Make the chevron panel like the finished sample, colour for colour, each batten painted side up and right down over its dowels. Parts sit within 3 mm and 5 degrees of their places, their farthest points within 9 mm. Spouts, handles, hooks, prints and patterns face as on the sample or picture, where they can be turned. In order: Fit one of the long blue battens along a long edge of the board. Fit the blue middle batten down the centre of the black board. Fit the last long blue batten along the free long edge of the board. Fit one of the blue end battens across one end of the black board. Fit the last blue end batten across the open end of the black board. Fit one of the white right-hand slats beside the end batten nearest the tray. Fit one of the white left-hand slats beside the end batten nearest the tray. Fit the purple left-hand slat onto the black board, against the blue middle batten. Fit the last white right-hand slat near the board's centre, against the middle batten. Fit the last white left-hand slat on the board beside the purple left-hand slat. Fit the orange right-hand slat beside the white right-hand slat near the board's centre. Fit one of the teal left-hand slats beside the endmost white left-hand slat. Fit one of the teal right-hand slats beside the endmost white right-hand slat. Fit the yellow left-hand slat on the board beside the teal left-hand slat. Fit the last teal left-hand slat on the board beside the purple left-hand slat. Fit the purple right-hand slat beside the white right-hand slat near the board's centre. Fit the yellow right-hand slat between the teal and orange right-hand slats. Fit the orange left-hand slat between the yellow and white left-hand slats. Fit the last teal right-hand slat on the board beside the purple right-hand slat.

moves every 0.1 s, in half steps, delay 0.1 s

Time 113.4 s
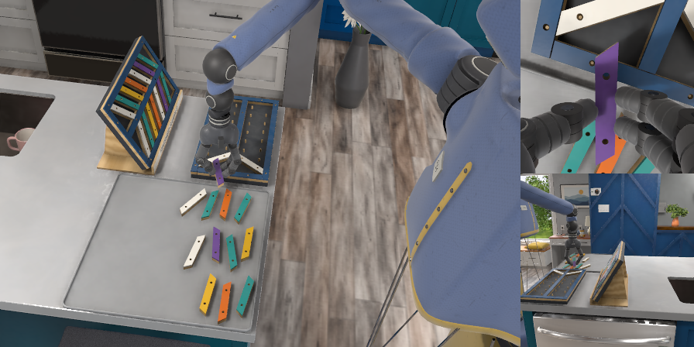C543 R489789569500600499598500518014t500480677i515516678m485517678e561663634

R540496599502476499500
R539496597500476500500
R540496599500478500500e585508537
R539496597502478499500e577506530
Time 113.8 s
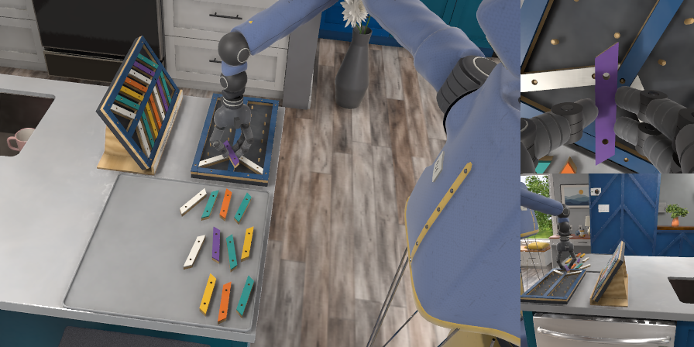C543 R497789592500600499593501536014t500480677i515516678m485517678e581665645

R539496597502476499500e575510527
R541498596502476499500e577512526
R539498597502478499500e572514521
R538496596502478499500e567512517
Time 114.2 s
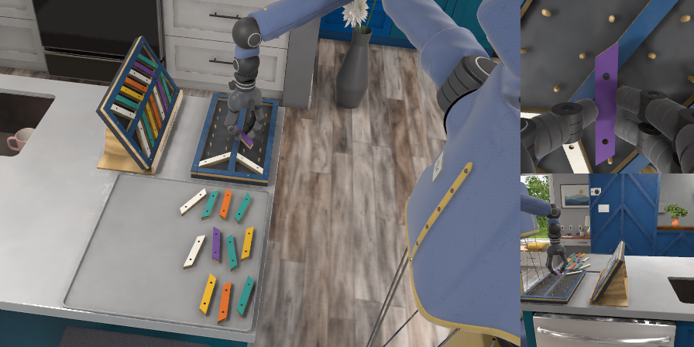C543 R506790615500600499585500552014t500480677i515516678m485517678e599666651

R539496597502478499500e563516515
R536498592501478502500e562516513
R535502581501480502500
R529502567502484499500
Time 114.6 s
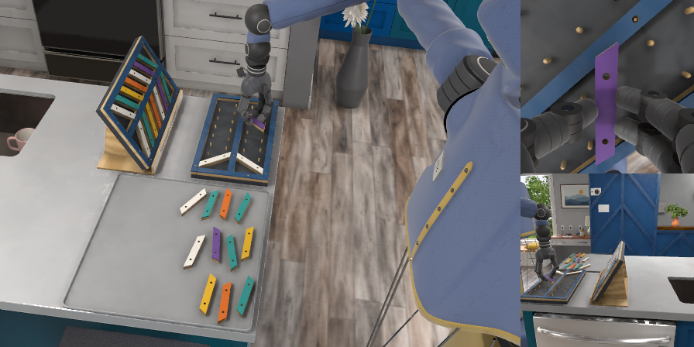C543 R514790636500600499575501566014t500480677i515516678m485517678e614669654

R522504552502488499500
R514506533503492501500
R509508516503496501500
hold
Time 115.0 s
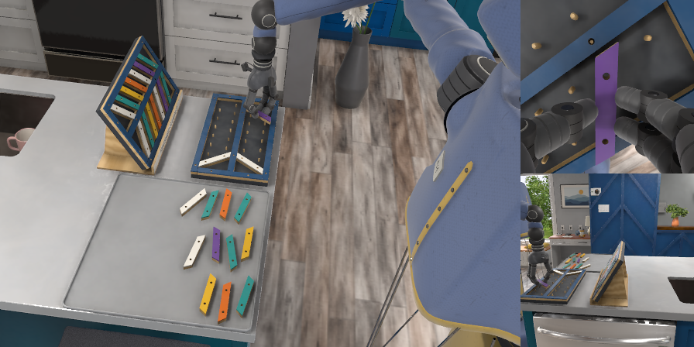C543 R518792647500600500570500572014t500480677i515516678m485517678e621672655

R501498497
hold
hold
R499502498
R497508499501498502500
